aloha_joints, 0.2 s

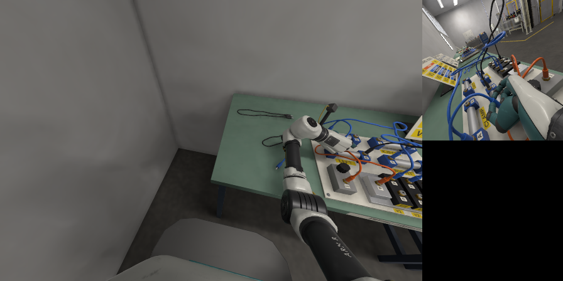R joints 41 5 55 -64 -86 157, 598 -453 98, 60 -65 -47, -73 -68 0, 1, tips 17 35 105, 18 57 108, 7 45 62, -11 43 56, -22 42 51. Torso joints 339. Base. Head 12 48. Camera 89 13 575, 62 14 -77, 21 -98 -1
[0.721, 0.084, 0.955, -1.117, -1.509, 2.738, 0.01, 0.017, 0.035, 0.105, 0.018, 0.057, 0.108, 0.007, 0.045, 0.062, -0.011, 0.043, 0.056, -0.022, 0.042, 0.051, 0.339, 0.000, 0.000, 0.000, 0.212, 0.834]

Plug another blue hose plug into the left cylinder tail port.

[0.722, 0.083, 0.939, -1.119, -1.503, 2.753, 0.00, 0.021, 0.056, 0.093, 0.024, 0.036, 0.093, 0.007, 0.045, 0.062, -0.011, 0.043, 0.056, -0.022, 0.042, 0.051, 0.339, 0.000, 0.000, 0.000, 0.210, 0.833]
